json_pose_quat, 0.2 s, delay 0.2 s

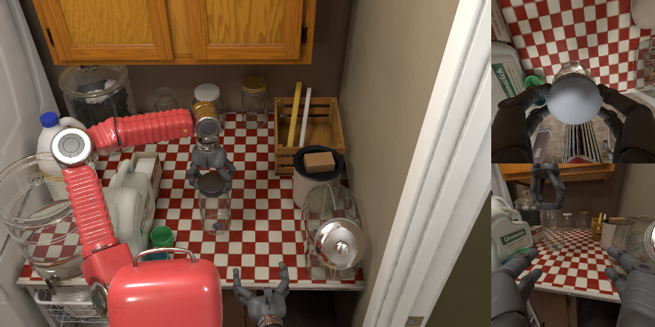R 370 148 188, 51 85 -14, 85 -52 0, 104, tips 19 -60 146, 18 60 146, -18 60 146, -18 -60 147. L 433 427 270, 0 -1 -100, 60 -80 1, 64, tips 19 41 146, 18 -38 146, -18 -39 146, -18 42 146. Camera -110 -407 1343, 44 55 -71, 77 -64 -2
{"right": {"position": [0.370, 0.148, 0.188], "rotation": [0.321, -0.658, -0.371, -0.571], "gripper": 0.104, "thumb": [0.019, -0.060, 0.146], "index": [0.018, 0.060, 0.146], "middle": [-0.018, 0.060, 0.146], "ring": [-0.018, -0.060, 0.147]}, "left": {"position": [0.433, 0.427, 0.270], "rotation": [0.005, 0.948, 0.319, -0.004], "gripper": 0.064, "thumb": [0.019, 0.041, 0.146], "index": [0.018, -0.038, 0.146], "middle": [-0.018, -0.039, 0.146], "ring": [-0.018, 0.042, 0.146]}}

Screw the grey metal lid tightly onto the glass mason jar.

{"right": {"rotation": [0.320, -0.658, -0.371, -0.572], "gripper": 0.105}, "left": {"position": [0.428, 0.525, 0.262], "rotation": [-0.001, 0.926, 0.378, -0.002], "gripper": 0.049, "thumb": [0.019, 0.003, 0.135], "index": [0.020, 0.014, 0.123], "middle": [-0.016, 0.014, 0.123], "ring": [-0.016, -0.011, 0.125]}}
